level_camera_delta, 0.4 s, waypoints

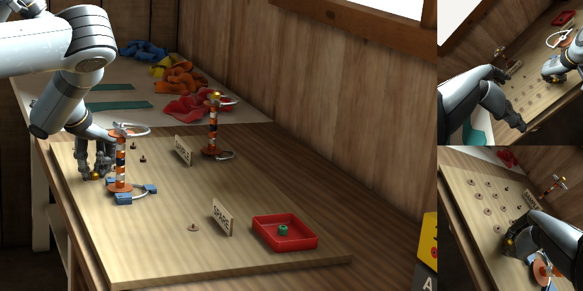R -245 592 1538, -1 100 0, 64 1 77, 20, tips 16 28 125, 25 64 125, 6 64 125, -13 40 66. L -341 389 1656, -1 100 0, -97 -1 -23, 96, tips 17 13 122, 29 -106 123, 6 -107 125, -18 -107 121. Base. Camera 630, 2 32 95, 100 -7 0

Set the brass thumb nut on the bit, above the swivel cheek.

R500501500500500500483t502519494i499493497m500492496r500500497 L500500500 B500500500
